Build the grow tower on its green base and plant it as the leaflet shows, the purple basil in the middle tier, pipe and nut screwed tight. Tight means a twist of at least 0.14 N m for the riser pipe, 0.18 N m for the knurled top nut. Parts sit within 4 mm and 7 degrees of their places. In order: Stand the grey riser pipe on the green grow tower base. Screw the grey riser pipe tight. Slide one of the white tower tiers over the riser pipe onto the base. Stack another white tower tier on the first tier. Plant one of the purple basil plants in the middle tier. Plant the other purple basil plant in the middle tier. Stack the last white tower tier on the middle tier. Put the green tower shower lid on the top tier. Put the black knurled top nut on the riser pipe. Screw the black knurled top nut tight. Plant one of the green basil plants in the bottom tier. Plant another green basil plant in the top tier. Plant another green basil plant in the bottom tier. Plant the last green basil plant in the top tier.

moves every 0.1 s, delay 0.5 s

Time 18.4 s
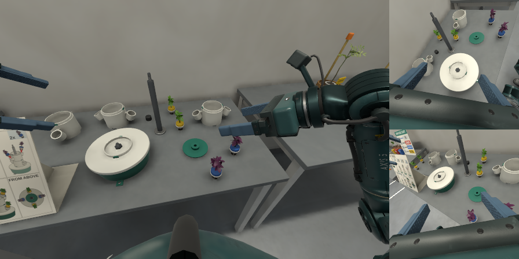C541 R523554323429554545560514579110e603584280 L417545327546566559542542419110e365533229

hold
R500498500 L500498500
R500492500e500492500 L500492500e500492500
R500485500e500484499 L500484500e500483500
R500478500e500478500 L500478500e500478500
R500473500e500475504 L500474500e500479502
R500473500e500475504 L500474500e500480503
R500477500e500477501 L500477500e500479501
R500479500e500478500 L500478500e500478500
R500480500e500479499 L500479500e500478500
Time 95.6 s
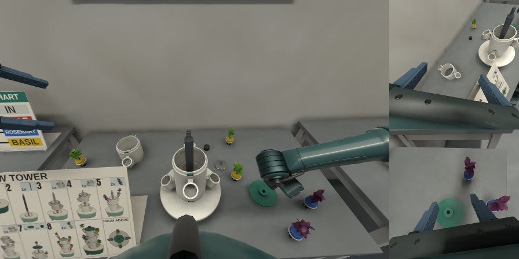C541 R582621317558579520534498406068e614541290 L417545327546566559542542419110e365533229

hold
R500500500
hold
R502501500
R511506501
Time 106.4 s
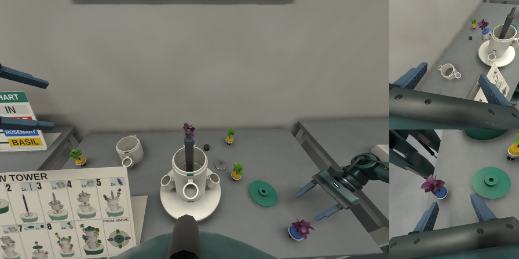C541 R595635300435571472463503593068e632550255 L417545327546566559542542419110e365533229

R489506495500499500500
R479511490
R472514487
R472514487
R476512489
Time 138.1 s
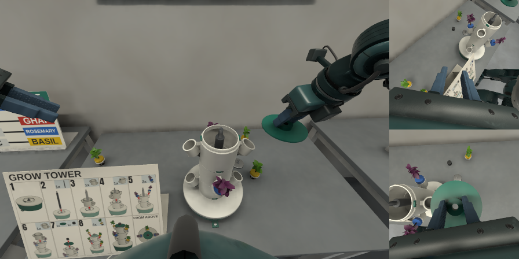C541 R554558331487591539595500532033e623534279 L426546320558575532549499413029e365537240

R454511497501491501500
R468520498500493501500
R484523499
R495516499500499500500
R499506499
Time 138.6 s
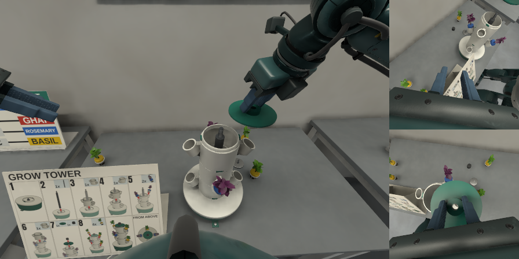C541 R528549329481591536588499548033e605529298 L426546320558575532549499413029e365537240

hold
hold
R500502501
R499506501
R499511501
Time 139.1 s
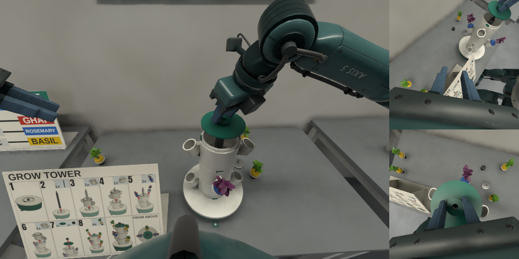C541 R516557328478591535584500555033e599532302 L426546320558574532549499413029e365537240

R500515500e504505498
R500517500e504506498
R500516500e504506498
R500514500
R500510500
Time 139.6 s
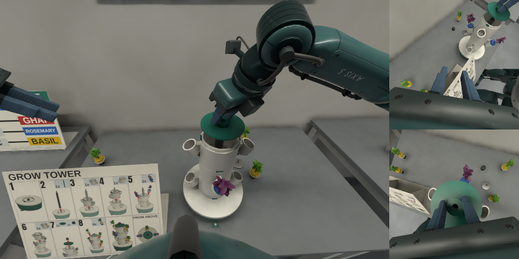C541 R516559328478591535584500555033e600533302 L426546320558574532549499413029e365537240

hold
hold
R500501500499500500500
hold
hold
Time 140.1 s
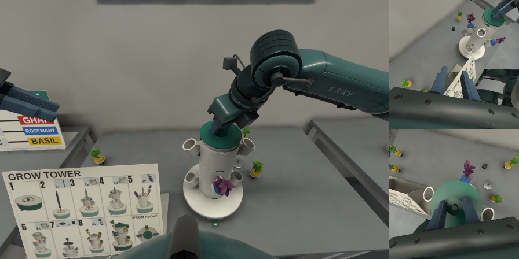C541 R516567328478591535584500555033e601536302 L426546320558574532549499413029e365537240

R500501500500500500517
hold
hold
hold
R501498500
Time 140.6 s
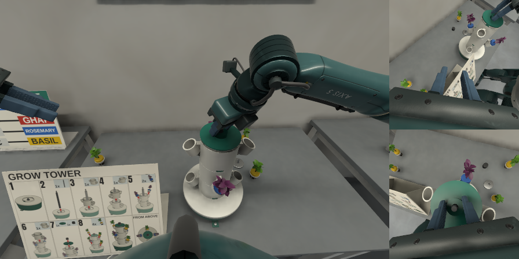C541 R516567328478591534584500555033e601536302 L426545320558574532549499413029e365537240

R502486498
R504474498
R509473512501502501500
R514482530502504502500
R517494545503506502500
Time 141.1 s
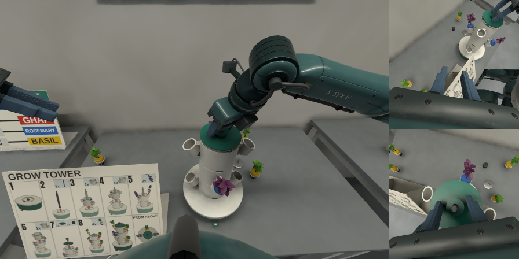C541 R516567328478591534584500555050e601536302 L426546320558574532549499413029e365537240

R518505552504506502503
R518514554505507501500
R518519552505507501500
R517525549505506502500
R516530547504506502500
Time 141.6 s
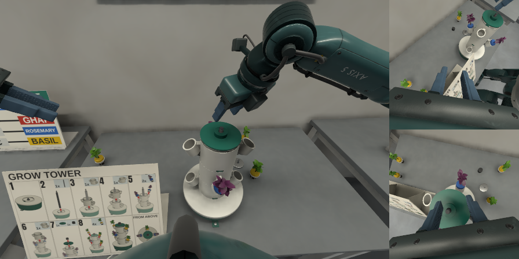C541 R521558339478590537586501551050e603533300 L426545320558574532549499413029e365537240

R515536543504506501500
R513541539504505501500
R512545535504504501500e496517501
R510547530503503501500
R508550525503503501500
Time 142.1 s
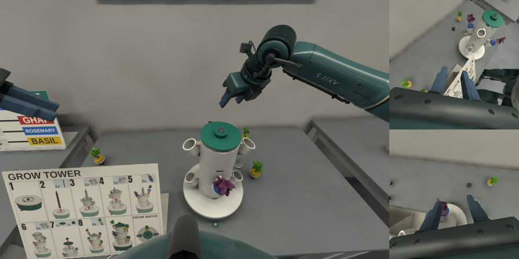C541 R530568365480586546591500540053e603540300 L426545320558574532549499413029e365537240

R506554520502503501500
R504556515
R503557511501501500500
R502558507
R500558504
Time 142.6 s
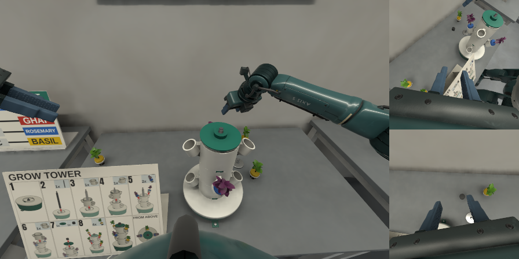C541 R536592382482584551594500534053e600550301 L426546320558574532549499413029e365537240

R499558501501500501500
R499556500
R499549499
R499539499e487514500
R500522499
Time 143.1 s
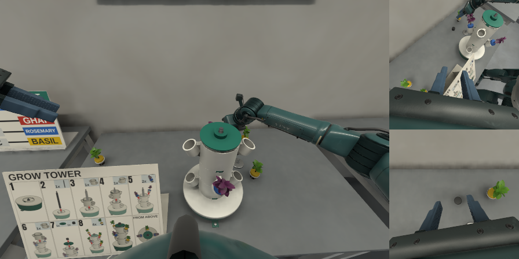C541 R538622388483583553595500532053e594563301 L426546320558574532549499413029e365537240

R500507500
hold
hold
R497510507
R496520513
